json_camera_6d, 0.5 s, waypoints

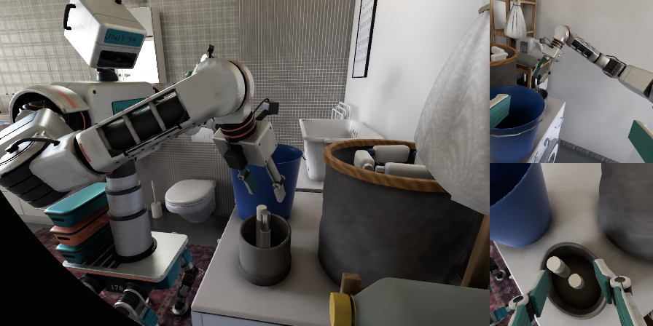R 47 60 556, 31 67 67, 82 17 -55, 61. L -154 -343 988, 7 55 -83, -100 5 -6, 144. Camera 445, -1 -95 -32
{"right": {"position": [0.047, 0.060, 0.556], "rotation": [0.480, -0.721, 0.500, 0.821, 0.169, -0.545], "gripper": 0.061}, "left": {"position": [-0.154, -0.343, 0.988], "rotation": [-0.010, -0.834, -0.552, -0.997, 0.049, -0.056], "gripper": 0.144}}

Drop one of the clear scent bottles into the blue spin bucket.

{"right": {"position": [0.046, 0.090, 0.566], "rotation": [0.481, -0.721, 0.500, 0.821, 0.170, -0.545], "gripper": 0.060}, "left": {"position": [-0.154, -0.343, 0.988], "rotation": [-0.010, -0.834, -0.552, -0.997, 0.050, -0.056], "gripper": 0.144}}
